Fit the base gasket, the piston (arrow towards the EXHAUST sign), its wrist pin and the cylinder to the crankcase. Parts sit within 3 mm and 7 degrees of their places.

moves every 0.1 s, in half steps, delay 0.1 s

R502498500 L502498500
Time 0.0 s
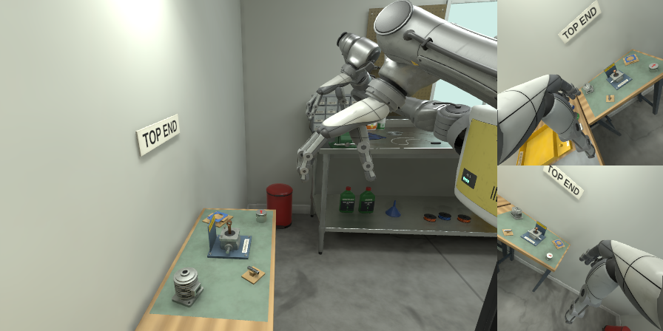C519 R571538489500600500401500513104t509490633i525612635m507613635r489613631e631522557 L543547373500600500599500486104t509510633i525388635m506387635r489387631e591523290

B502499500
B509497500
B518493500
B527490500
B535487500
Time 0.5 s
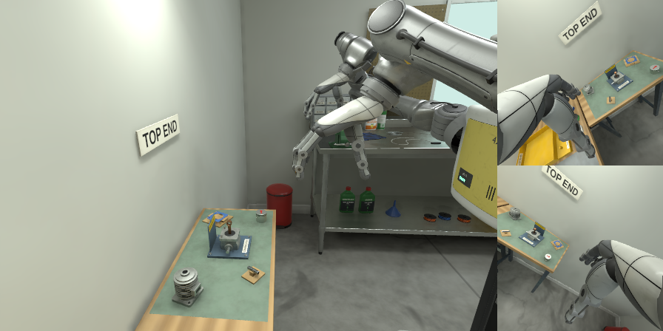C519 R567537491500600500401500514104t509490633i525612635m507613635r489613631e628522559 L540546375499600500599501486104t509510633i525388635m506387635r489387631e588523292

R499502504 B542485501
B548482501
B552480501
B555479500
B556479500
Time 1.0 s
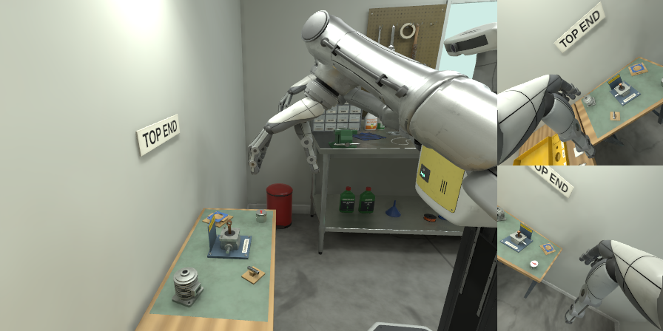C519 R544538503500600500401500513104t509490633i525612635m507613635r489613631e607522570 L517547387500600500599500487104t509510633i525388635m506387635r489387631e568523303

B556480500
B553481501
B550482501
B544483500
B538485500
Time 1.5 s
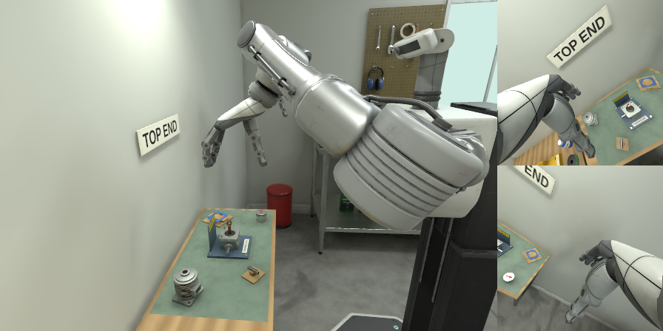C519 R518538516500600500401500513104t509490633i525612635m507613635r489613631e581522583 L491547400500600500599500487104t509510633i525388635m506387635r489387631e542523316

B531488500
B523492501
B513496500
hold
hold
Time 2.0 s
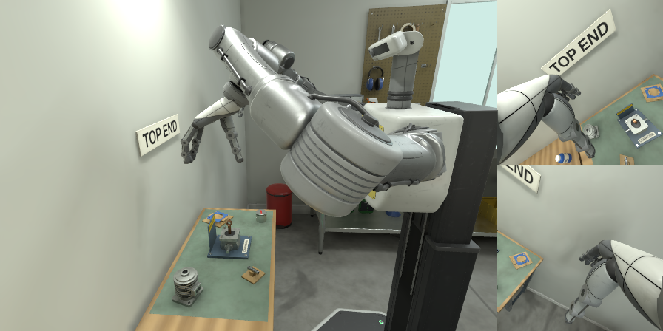C519 R506538523501600500401501513104t509490633i525612635m507613635r489613631e568522591 L480547407500600500599500487104t509510633i525388635m506387635r489387631e529523323

hold
hold
hold
hold
hold
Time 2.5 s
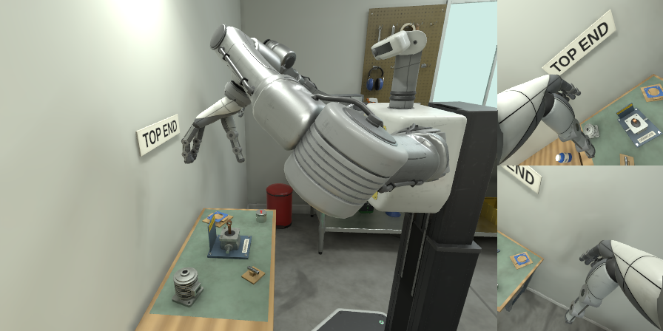C519 R507538522500600500401500513104t509490633i525612635m507613635r489613631e567522590 L480547406500600500599500487104t509510633i525388635m506387635r489387631e529523323

hold
hold
hold
Lr499517501
R500500500 Lr499546491
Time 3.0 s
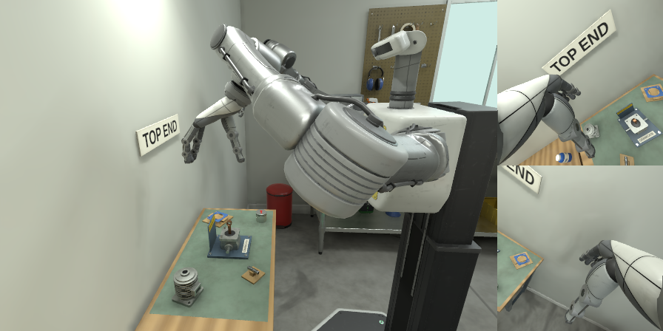C519 R507538522500600500401500513104t509490633i525612635m507613635r489613631e567522590 L480547406500600500599500487104t509510633i525388635m506387635r489387631e529523323

Li501500500r500566460
Lr501549443
Lr502521453
hold
Lr500499493
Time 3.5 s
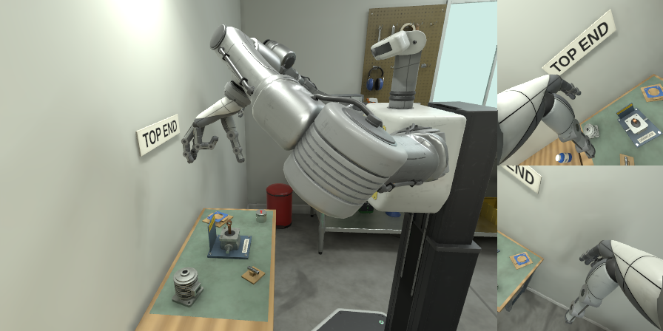C519 R507538522500600500401500513104t509490633i525612635m507613635r489613631e567522590 L480547406500600500599500487104t509510633i526388635m506387635r489457575e529523323

hold
Lr500500499
Rr499483501
Rr499454491
Ri501500500r500434460
Rr501451443
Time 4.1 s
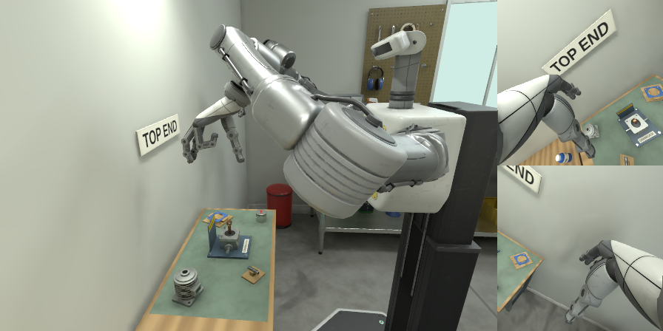C519 R507538522500600500401500513104t509490633i525612635m507613635r488592631e567522590 L480547406500600500599500487104t509510633i526388635m506387635r489457571e529523323

Rr502479453
Rr501498478
Rr500501493
Rt500503501i500499501m500499500 L502500500t500497501i500502501m500501500
R507506492500502500500t501506501i500495501m500495500r500500499 L501506506500496500500t501494501i500505501m500505500
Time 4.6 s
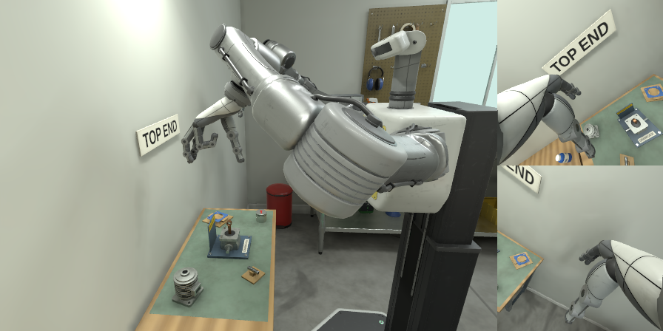C519 R507538522500600500401500513104t509490633i526612635m507613635r489543572e567522590 L480547406500600500599500487104t509510633i526388635m506387635r489457571e529523323

R511518483500506500500t501509501i500492501m500492500 L499514515500492500500t501491501i500508501m500508500
R518542468500510500500t502510500i500491500m500490500e481500490 L497528531500486500500t502490500i500508499m500510500
R524562452500516500500t502509499m500490500e474490483 L492546549500478500500t502491499m500510500
R531580436500520500500t501509500m500489500e457486472 L489562564500468500500t501491500i500502498m500511500
R535590427500522500500t501509500i500497499m500489500e442480457 L487570574500464502500t501491500i500503499m500511500e431514587
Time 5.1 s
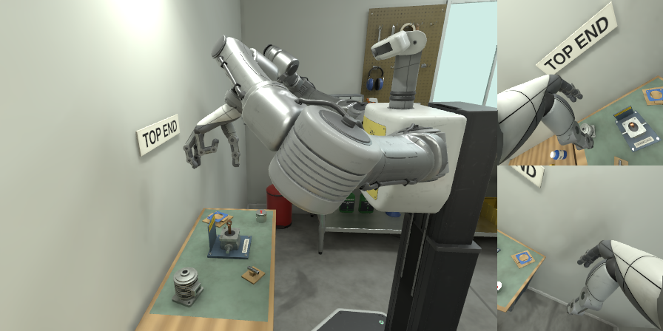C519 R510546516500600500402500520082t511503634i525600637m506601635r489543571e564521589 L479553412500600500600500497082t511497634i525400636m506399635r489457571e523524329

R538596422500524500500t502510500i500493499m500489500e427476444 L489576580500462502500t502490500i500507500m500511500e437494596
R538596422498526500500t501509500i500491500m500495500e421464427 L489574580498462502500t502491500i500510500m500505500e446472602
R541594424498526500500t501503500i500490500m500495500e415454410 L488574578500462502500t500497500i500511500m500505500e454464608
R539592426500524500500t500502500i500495500e415450391 L488574578500462502500t500497500i500505500m500504500e455476612
R533582436500520500500t500501500i500496500m500497500e421468392 L488574576500460500500i500505500e460486619
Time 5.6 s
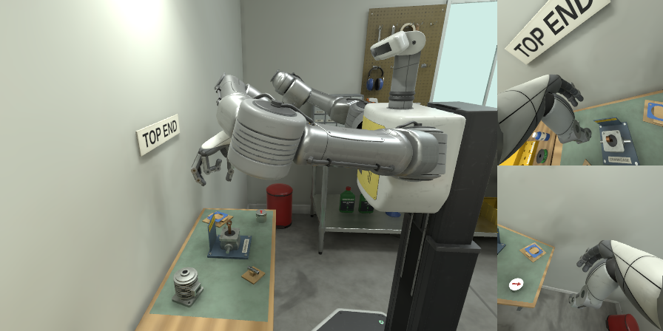C519 R519571497500600500409500540058t513515634i526590636m506588635r489543571e546513572 L475572432500600500596500529057t513485634i525410635m506412635r489457571e508521353

R525572447500516498500t500502500i500499500e436484403 L488576576500460500500t500494500m500503500e465498624
R518552470500512498500t501511499i500494500m500494499r500500498e458500437 L486574579500462502500t500501500i500501500m501500500e472508625
R510536488t500501500i500498500m500499500r500500501e477510470 L487574581500462502500t500501500i500501500e478520625
R506518499t500498500r500500501 L489574582500462502500e486526626
Rr500500501 L489574580500462502500e491544621
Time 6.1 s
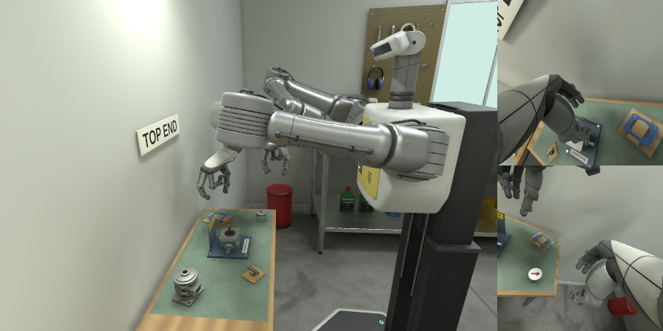C519 R524587486500600501414500552045t514522634i525584636m506582635r489543570e531509551 L471592452500600499580500560052t513483634i525414635m507415635r489457571e500521384

L489574574500464502500e497558609
Rm500501500 L490572566500468502500e506550603
L493562553500474502500e511540588
L496550538502482502500e509538561
L498538519502490502500
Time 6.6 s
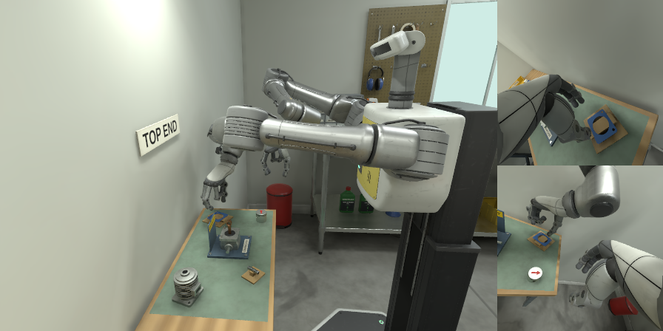C519 R524588487500600500414500552052t513517634i526585636m506585635r489543571e531509551 L468610470500600498558501582052t513484634i525415636m507415635r489457571e500532413

L499528504
L502516500
R501500496
L502498498500500500500
hold
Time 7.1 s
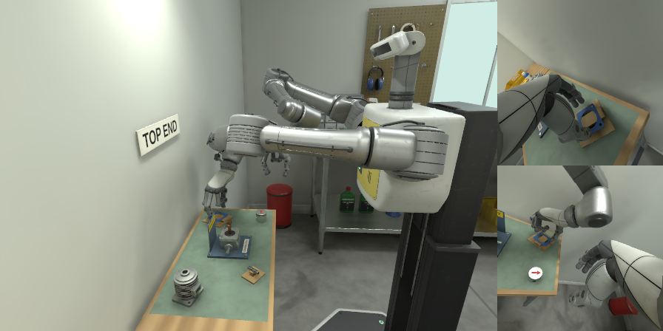C519 R524588486500600500414500552052t513517634i526585636m506585635r489543571e531509551 L468617473499600499554501584052t513484634i525415636m507415635r489457571e501537417

L502498498
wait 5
R503496497 L503496497
L505496495
hold
hold
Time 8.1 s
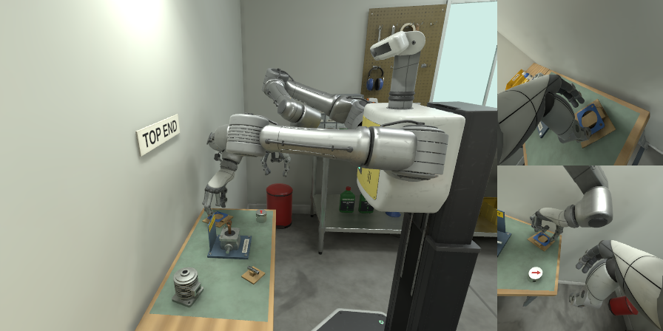C519 R524588486500600500414500552052t513517634i526585636m506585635r489543571e531509551 L468617473499600499554501584052t513484634i525415636m507415635r489457571e501537417

hold
L502506500
L502512500
L503518497
L503520495
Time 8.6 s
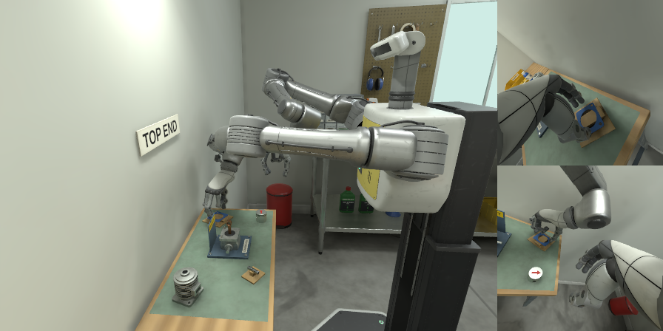C519 R524588486500600500414500552052t513517634i526585636m506585635r489543571e531509551 L468619473499600499554501584052t513484634i525415636m507415635r489457571e501537417

L503520497
L502516498502500500500
R503498497
hold
L503498497t500499500
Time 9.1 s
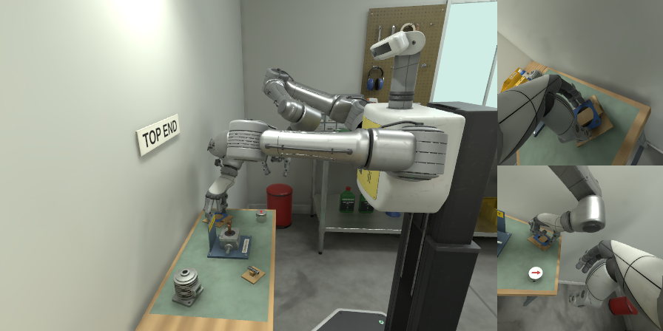C519 R524588486500600500414500552052t513517634i526585636m506585635r489543571e531509551 L468623473500600500554500584052t513484634i525415636m507415635r489457571e501540417

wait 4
Lt500499500i500501500m500502500
Lt501495500i500505500m500505500
hold
Li500505500m500505500
Lt500501500i500505500m500505500
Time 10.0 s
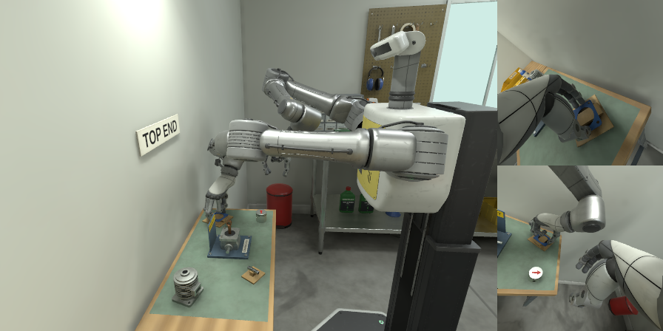C519 R524588486500600500414500552052t513517634i526585636m506585635r489543571e531509551 L468623473500600500554500584046t513481634i525419636m507418635r489457571e501540417

Li500505500
L502500500i500506500m499506500
Li500506500m499506500
Li500506500m500506500
Li500500499m500507499
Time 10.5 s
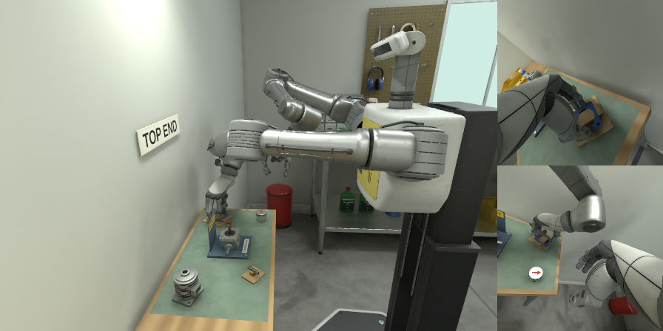C519 R524588486500600500414500552052t513517634i526585636m506585635r489543571e531509551 L468622473500600500554501584044t513484634i526425636m507422636r489457571e501540417

Lm500507499
Lm500508499
Li500499500
Li500499501m500508499
R502500498 Lm500509499
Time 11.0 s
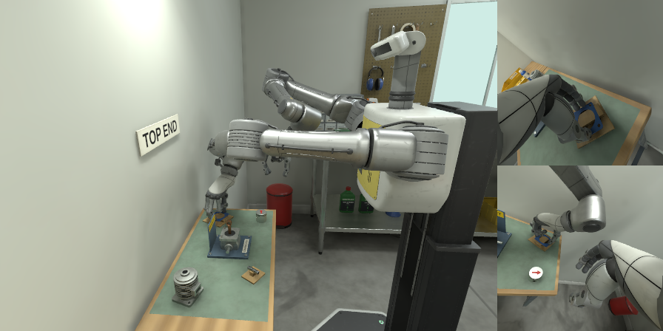C519 R524588486500600500414500552052t513517634i526585636m506585635r489543571e531509551 L468622472500600499554501584044t513485634i526425635m507424637r489457571e501540417

Li500499500m499509498
Lt501497500m499510498
Lm499510498
Lm500510498
Lt501496500m500510498
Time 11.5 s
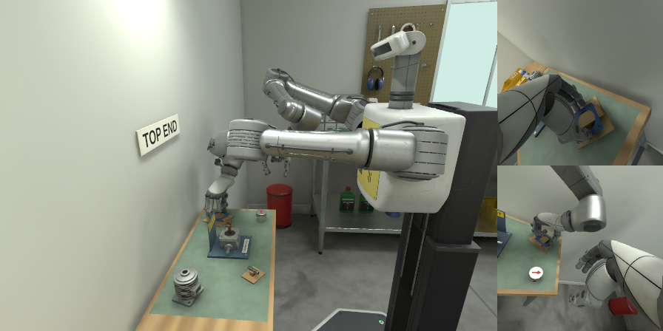C519 R524588486500600500414500552052t513517634i526585636m506585635r489543571e531509551 L468622472500600499554501584045t512487634i526424635m507426638r489457571e501540417

Lt501496500m500510498
Lm500511498
hold
Lt501496499m499511497
Lm499511497
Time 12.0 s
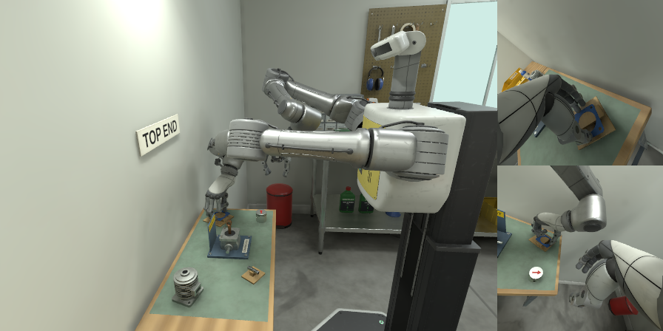C519 R524588486500600500414500552052t513517634i526585636m506585635r489543571e531509551 L468622472500600499554501584047t512490634i526424635m508430638r489457571e501540417

Lt501496500m499511497
hold
Lm500511497
Lt501495500
Lt501497500m499511497
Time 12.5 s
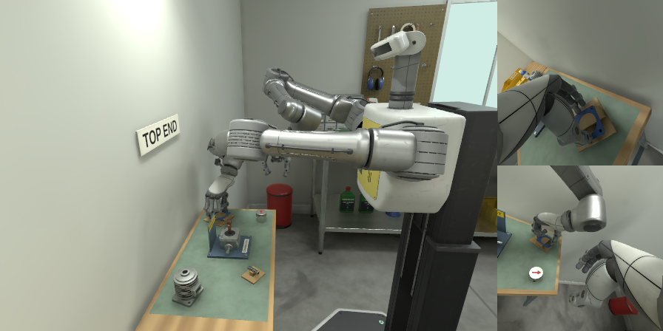C519 R524588486500600500414500552052t513517634i526585636m506585635r489543571e531509551 L468622472500600499554501584048t511493634i526424635m508433638r489457571e501540417

hold
Lm499511497
Lt501491500i500501500m500507497
Lt501486500i500504499m499508496r500499498
Lt501482500i499505499m499510495r500500497
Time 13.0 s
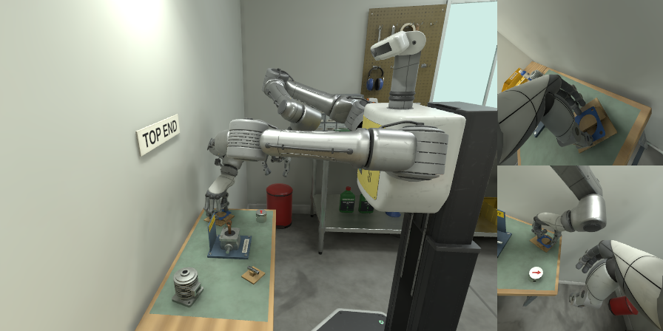C519 R524588486500600500414500552052t513517634i526585636m506585635r489543571e531509551 L468622472500600499554501584049t511495634i526424635m507436638r489457571e501540417

Lt501483500r500500497
Lt501483500r500500497
R502498498 Lt501484499r500500497
Lt501484499r500500497
Lt501484499r500500497
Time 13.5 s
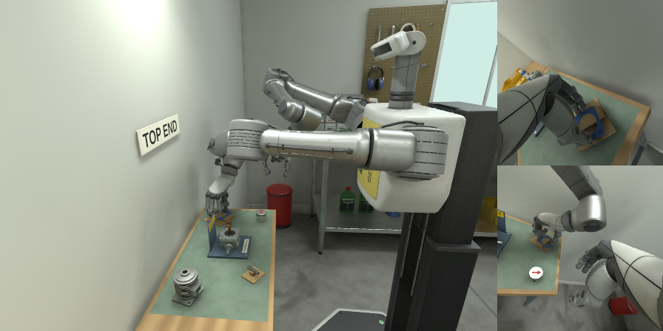C519 R524588486500600500414500552052t513517634i526585636m506585635r489543571e531509551 L468622473500600500554500584046t511494634i525429634m507434638r489456566e501540417

L504488499t501484499r500499497
L506472499t501484500r500499497
L514454491500498500500t501485500
L526444480500496500500t501485499r500499498
L542444456500488500500t501485499e497448466
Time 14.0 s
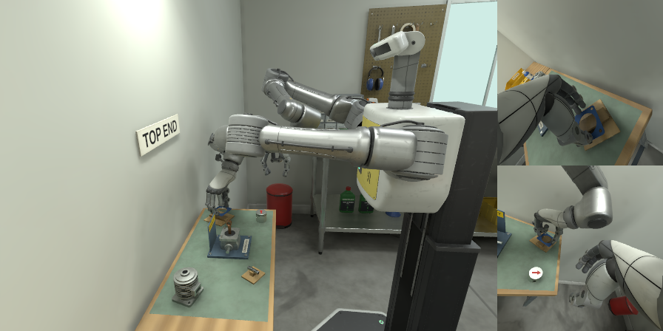C519 R524588486500600500414500552052t513517634i526585636m506585635r489543571e531509551 L470616472500600500553501585045t511493634i525429634m507433638r489455562e501537416

L555448431500482500500t501485499r500499499e500428451
L563452411500476500500t501485499r500499499e501426440
L562456401500472498500t501485499e507426437
L551456393498470498500t501485499e509436427
L536454390497468497500t501485499e509452416
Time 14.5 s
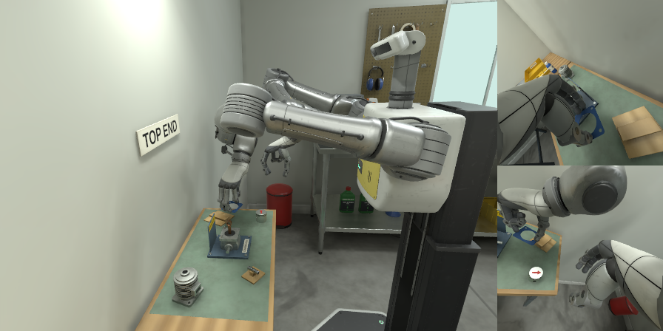C519 R524588486500600500414500552052t513517634i526585636m506585635r489543571e531509551 L483604453499600500537500593045t512492634i525429634m507433638r489454560e501519403

L516456392497468497500t501485499e512458415
L498462398500468498500t501485500e519454426
L491482418500474498500t501485500e514472442
L489504439498482498500t501485499
L489536468498490498500t501485499
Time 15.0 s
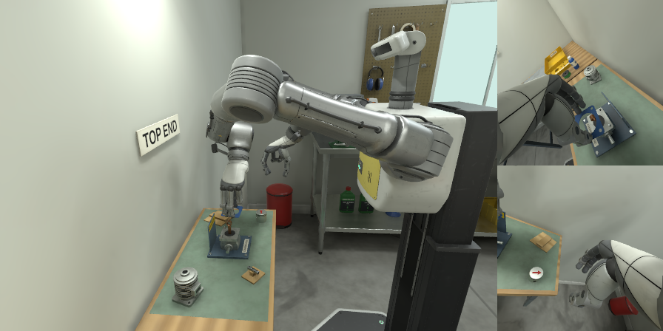C519 R524588486500600500414500552052t513517634i526585636m506585635r489543571e531509551 L485596429500600500514500599045t512492634i525429634m507433638r489454560e505507383

L491556488t501485499
L496552499t501486499
L500536500t501486499
L502516500t501485499
L502506500t501485499
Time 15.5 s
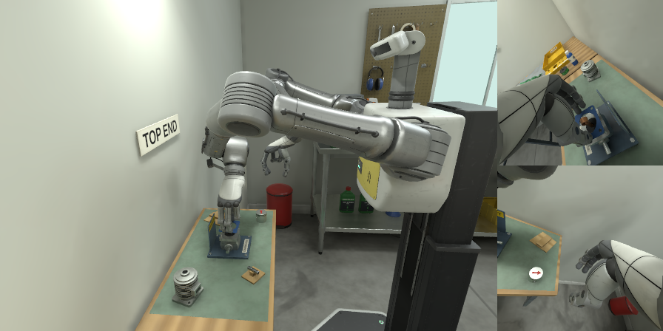C519 R524588486500600500414500552052t513517634i526585636m506585635r489543571e531509551 L483607426500600499511501599045t512492634i525429634m507433638r489454560e502514382

Lt501485499
Lt501485499
Lt501485500
Lt501485500
Lt501485499
Lt501485499
Lt501486499
L502500500498498498500t501486499
L502500500493496497500t501485499
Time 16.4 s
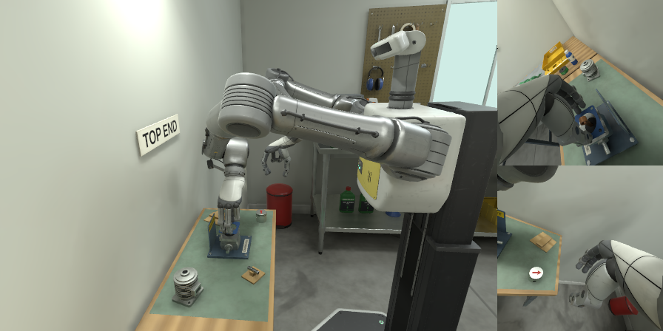C519 R524588486500600500414500552052t513517634i526585636m506585635r489543571e531509551 L483608426500600499511501599045t512492634i525429634m507433638r489454560e502514382

L502502502491494496500t501485499
L502504502491494496500t501485499
L502510502t501485499
L502516500498498500500t501486499
L502518500t501486499
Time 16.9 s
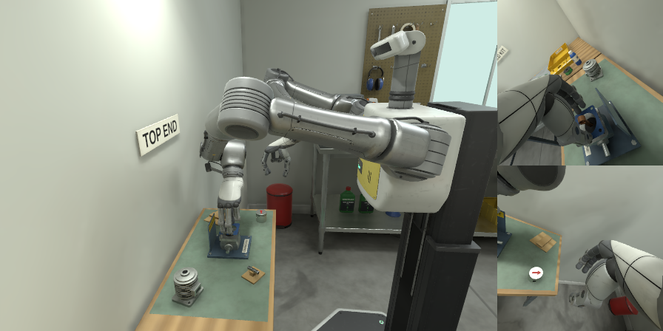C519 R524588486500600500414500552052t513517634i526585636m506585635r489543571e531509551 L483609426503600493507507600045t512492634i525429634m507433639r489454560e501517386

L504514499t501485500
L502508500t501485500
Lt501485500
Lt501485499
Lt501486499
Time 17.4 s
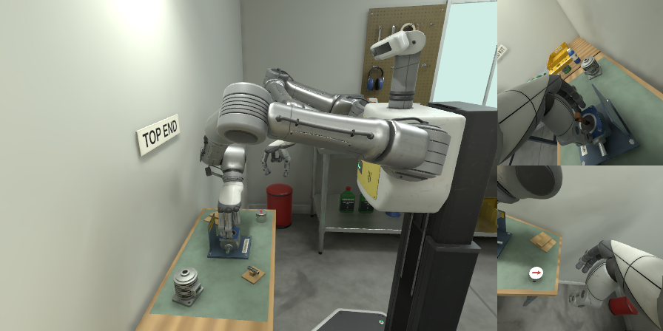C519 R524588486500600500414500552052t513517634i526585636m506585635r489543571e531509551 L483612426503600493506507600045t512492634i525429634m507433638r489454560e501519387

Lt501486499
Lt501486499
Lt501485499
Lt501485499
Lt501486499
R496506493 Lt501487500i500497501m499506496r500501502
R490516484 Lt501490500i501491501m500492498r500501506
R477534468500500502500 Lt501492500i501487501m500483497r500504508
R464550455 Li501489500r500503508
R452564441 Lt501494500m500488499r500501506
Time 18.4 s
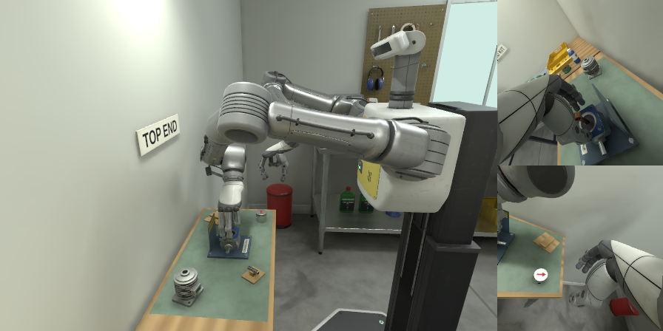C519 R520593482500600501414500552052t513517634i526585636m506585635r489543571e527512547 L483612427503600493506507600053t512489634i526418635m507421636r489457567e501519387

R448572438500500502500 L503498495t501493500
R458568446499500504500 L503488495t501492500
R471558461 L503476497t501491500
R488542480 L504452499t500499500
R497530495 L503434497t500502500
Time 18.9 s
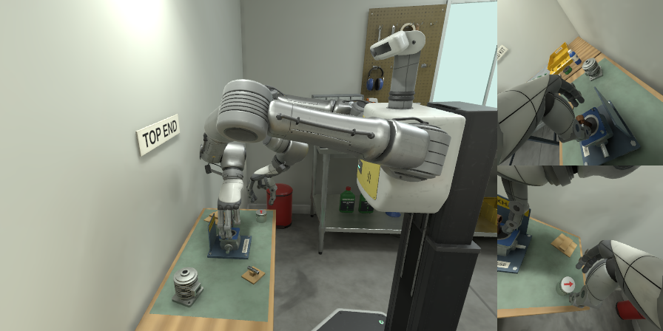C519 R509610469499600501414498552052t513517634i526585636m506585635r489543571e518525533 L483609426503600493506507600051t513481634i526414635m507413635r489457572e501517386

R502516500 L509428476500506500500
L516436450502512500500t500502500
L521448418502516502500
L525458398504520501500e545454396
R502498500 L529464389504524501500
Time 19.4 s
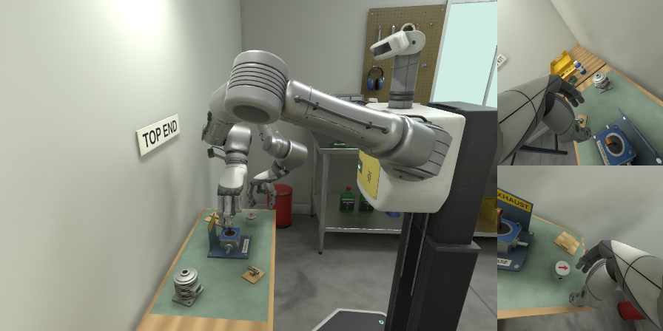C519 R509613469498600500414498552052t513517634i526585636m506585635r489543571e517528532 L486594414501600495515505599054t513484634i526414635m507413635r489457572e507506373

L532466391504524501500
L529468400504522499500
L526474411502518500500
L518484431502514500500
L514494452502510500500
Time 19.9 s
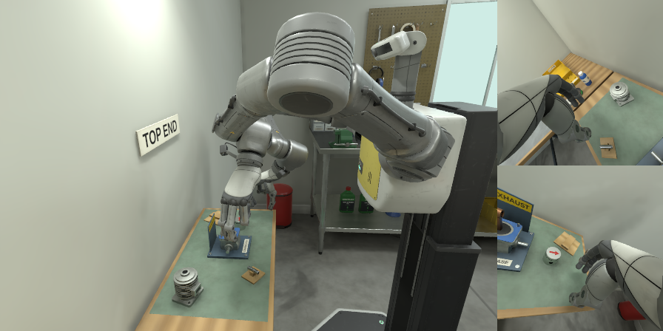C519 R509613469498600500414498552052t513517634i526585636m506585635r489543571e517529532 L492586388500600499534501594054t513484634i526414635m507413635r489457572e523498343

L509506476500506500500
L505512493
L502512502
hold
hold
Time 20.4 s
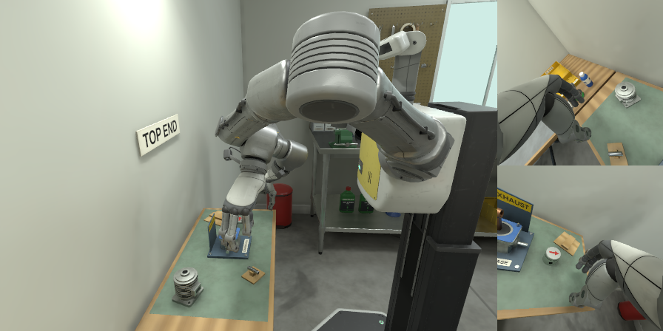C519 R509613469498600500414498552052t513517634i526585636m506585635r489543571e517529532 L493588383500600500537500593054t513484634i526414635m507413635r489457572e528500336

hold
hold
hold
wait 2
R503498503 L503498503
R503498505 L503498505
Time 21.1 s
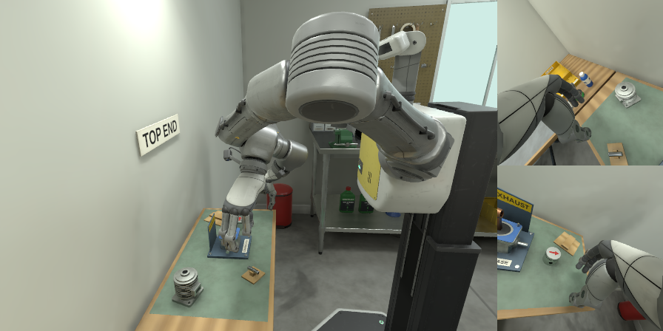C519 R509613469498600500414498552052t513517634i526585636m506585635r489543571e517529532 L493588383500600500537500593054t513484634i526414635m507413635r489457572e528500336

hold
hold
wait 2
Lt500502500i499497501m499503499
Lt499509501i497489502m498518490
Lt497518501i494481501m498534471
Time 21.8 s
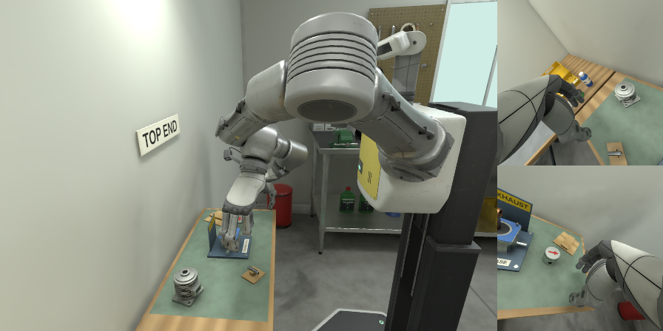C519 R509613469498600500414498552052t513517634i526585636m506585635r489543571e517528533 L493588384500600500537500593054t513484634i526413635m507414635r489457572e528500336

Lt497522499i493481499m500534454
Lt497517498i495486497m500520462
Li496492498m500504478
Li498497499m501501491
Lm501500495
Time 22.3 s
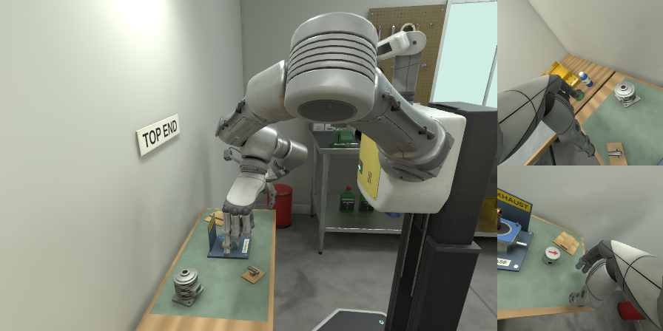C519 R509613469498600500414498552052t513517634i526585636m506585635r489543571e517528533 L493588384500600500537500593072t509510633i518390635m506453586r489457572e528500336

hold
R500498502 L502496500t500496501i499502501
R493496497500504500500 L501492487t501493501i499505501m500500499
R481494490500508500500 L500486471t502490501i500508501e522494479
R460488476500516500500 L499484455t502490500i500508500
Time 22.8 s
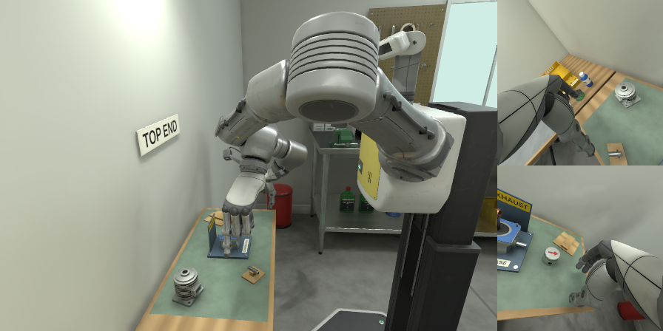C519 R509612469498600500415498552052t513517634i526585636m506585635r489543571e517528532 L493588383500600500537500593068t509506634i516392635m507453581r489457572e529500335

R441484464500522500500 L498486451t502491500i500505499
R431480458500526500500 L499502465t502491500i500503498
R434484461500526500500 L499514486t501496500i500505499
R447494473500520502500 L500514502t501497500i500504500
R466508483500514502500 L503504505t501497500i500505500
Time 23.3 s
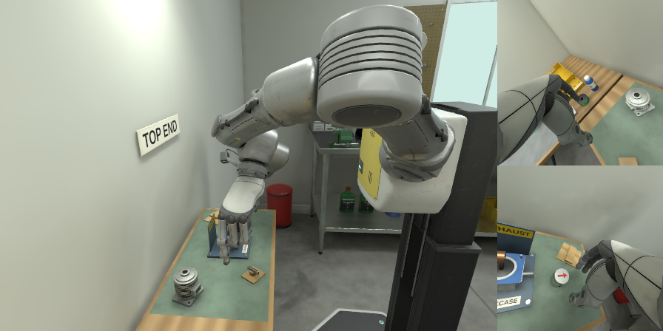C519 R494609461499600501426499567052t513517634i526585636m506585635r489543571e515529523 L492587374500600500537500593048t512492634i516403635m507453580r489457572e535500328

R486516493 Lt500501500i500501500
R500520498 Lt500496500i500505500m500500499r500500499
R502512500 Lt500501500i500501500m499500500r500499500
Lm500500501r500499500
R500500502 Lt500496500i500505500m500500499r500500499
